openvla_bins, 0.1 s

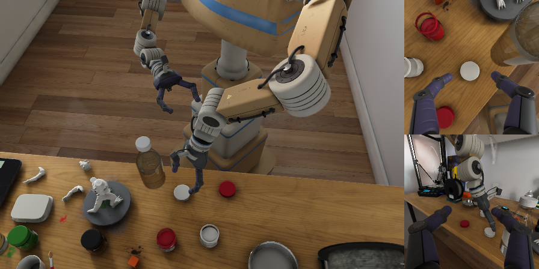R -57 -93 874, 48 72 -50, -88 40 -28, 74, tips 0 -46 146, 0 45 147. L -57 137 883, -33 73 60, -59 -65 47, 72, tips 0 45 146, 0 -44 147. Camera 882, 0 -57 -82

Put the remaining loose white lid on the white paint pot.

128 128 128 128 128 128 150 128 128 128 128 128 128 129 131 130 128 127 127 146 128 128 128 128 128 128
